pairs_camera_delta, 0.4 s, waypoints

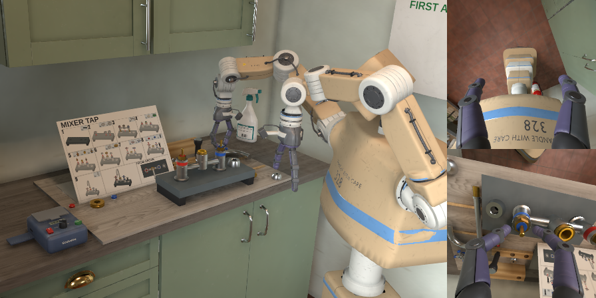R -9 -25 1970, -6 93 35, -66 22 -71, 37, tips 0 -27 146, 0 27 146. L 169 72 1409, -5 93 35, -23 -36 90, 126, tips 0 75 146, 0 -74 147. Base. Camera 864, 6 -93 -35

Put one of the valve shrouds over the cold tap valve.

R: position x=+40 y=-45 z=-5 rotation rx=-0.1 ry=+0.8 rz=+0.2 grip=+18 thumb thumb_x=+0 thumb_y=-9 thumb_z=+0 index index_x=+0 index_y=+9 index_z=+0 | L: position x=+0 y=+0 z=-1 | base forward=+0 left=+0 turn_left=+0.0
